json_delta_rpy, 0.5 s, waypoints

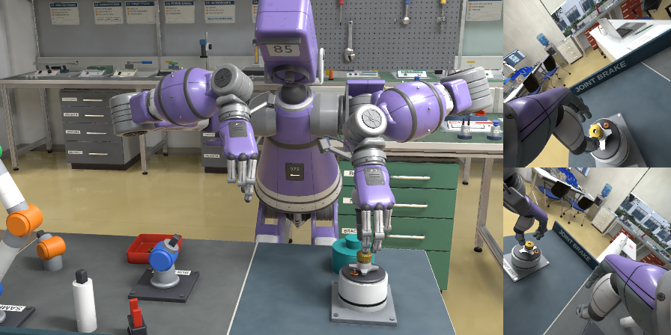R 546 -64 209, 0 0 -100, 97 25 0, 22, tips 15 21 124, 15 72 126, 6 43 74, -10 40 66. L 592 167 135, 0 0 -100, -98 -19 0, 38, tips 17 -20 124, 23 -73 126, 6 -74 125, -10 -41 61. Base. Camera 1545 91 558, -95 -14 -29, -14 99 -1

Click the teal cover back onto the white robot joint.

{"right": {"position": {"x": -0.1, "y": 0.6, "z": -0.4}, "thumb": {"thumb_x": 0.1, "thumb_y": 0.1, "thumb_z": 0.0}, "index": {"index_x": -0.1, "index_y": -0.4, "index_z": -0.1}, "middle": {"middle_x": -0.5, "middle_y": 0.6, "middle_z": 0.2}, "ring": {"ring_x": 0.4, "ring_y": 0.3, "ring_z": -0.1}}, "left": {"position": {"x": -3.1, "y": 1.0, "z": 8.4}, "rotation": {"roll": 0.1, "pitch": -0.3, "yaw": -34.1}, "grip": 0.52, "thumb": {"thumb_x": -2.2, "thumb_y": 6.0, "thumb_z": 0.0}, "index": {"index_x": 1.0, "index_y": -6.9, "index_z": 0.0}, "middle": {"middle_x": 0.3, "middle_y": -5.9, "middle_z": 0.4}, "ring": {"ring_x": 0.0, "ring_y": 0.5, "ring_z": 4.6}}, "base": {"forward": 0.2, "left": 0.5, "turn_left": 0.0}}
